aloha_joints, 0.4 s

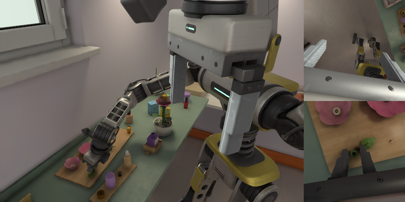R joints 62 28 -77 83 -136 91 100, 532 -179 35, 26 -27 -93, -72 -69 0, 24. L joints -21 145 46 73 138 -111 25, 397 282 517, 0 0 -100, 0 -100 0, 110. Torso joints 464. Base. Camera 536 471 655, -32 -82 -46, -93 36 1
[-0.359, 2.532, 0.798, 1.273, 2.407, -1.936, 0.435, 1.00, 1.083, 0.482, -1.341, 1.455, -2.374, 1.581, 1.750, 0.22, 0.464, 0.000, 0.000, 0.000]

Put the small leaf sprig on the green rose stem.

[-0.359, 2.532, 0.798, 1.273, 2.407, -1.936, 0.435, 1.00, 1.083, 0.481, -1.341, 1.454, -2.374, 1.582, 1.750, 0.16, 0.464, 0.000, 0.000, 0.000]
